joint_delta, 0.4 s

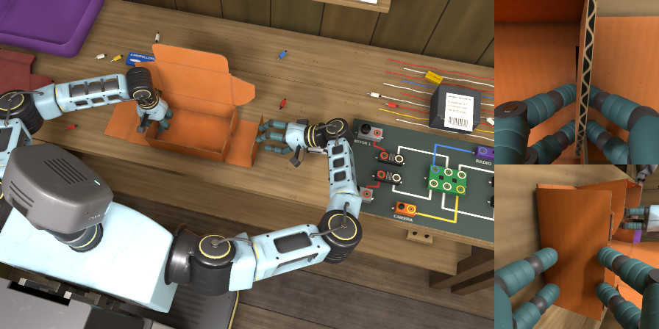R joints 58 61 -73 74 -37 73 81, 496 -235 61, -1 88 -47, -1 47 88, 33, tips 19 -24 131, 19 25 131, -19 25 132, -19 -24 131. L joints 75 31 -86 93 -105 86 152, 488 97 17, 3 0 -100, 0 100 0, 0, tips 18 8 130, 19 -6 129, -19 -1 128, -19 13 130. Torso joints 616. Base. Camera -65 -378 1181, 38 14 -91, 26 -96 -4

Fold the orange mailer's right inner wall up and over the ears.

R511512508455504556485498t500500500i500498500m500497499r500499500 L495500495500493493500501t501491497i500512495m500508496r500489496 B500500500
